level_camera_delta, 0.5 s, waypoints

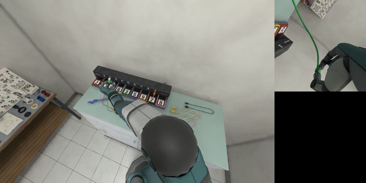R -184 503 441, 4 6 100, -100 0 4, 5, tips 19 32 108, 19 58 109, 6 46 62. Base. Head 60 55. Camera 784, 0 82 57, 100 0 0

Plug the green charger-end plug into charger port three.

R466638578443512505495t502523485i504479485m500500500 B500500500
